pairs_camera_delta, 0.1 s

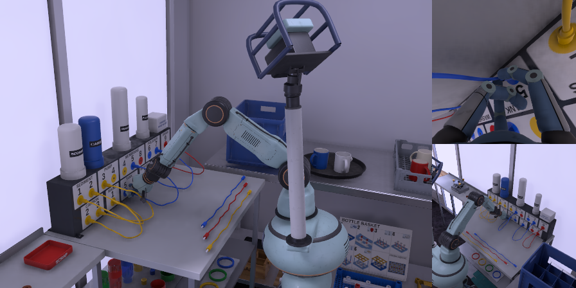R -380 221 1943, -60 49 63, -72 -68 -16, 19, tips 0 28 101, 9 -8 136, -9 -8 136. Base. Camera 889, 2 -94 -33

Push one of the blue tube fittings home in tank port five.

position x=-18 y=-5 z=+6 rotation rx=+0.2 ry=-0.2 rz=+0.3 grip=-12 thumb thumb_x=+0 thumb_y=+0 thumb_z=-2 index index_x=-11 index_y=+9 index_z=-2 middle middle_x=+14 middle_y=+6 middle_z=-4
